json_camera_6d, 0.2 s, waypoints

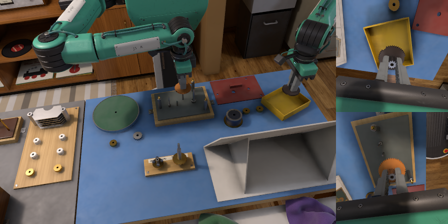R 52 -101 967, 7 66 75, -13 -74 66, 15. L 435 -93 952, 7 65 76, -14 -75 65, 15. Base. Camera 784, -7 -65 -76
{"right": {"position": [0.052, -0.101, 0.967], "rotation": [-0.989, 0.145, -0.037, -0.133, -0.739, 0.660], "gripper": 0.015}, "left": {"position": [0.435, -0.093, 0.952], "rotation": [-0.988, 0.152, -0.034, -0.138, -0.749, 0.649], "gripper": 0.015}, "base": [0.000, 0.000, 0.000]}

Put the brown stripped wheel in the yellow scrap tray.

{"right": {"position": [0.053, -0.093, 0.985], "rotation": [-0.989, 0.146, -0.034, -0.133, -0.741, 0.658], "gripper": 0.000}, "left": {"position": [0.442, -0.078, 0.967], "rotation": [-0.987, 0.155, -0.031, -0.137, -0.745, 0.652], "gripper": 0.000}, "base": [0.000, 0.000, 0.000]}
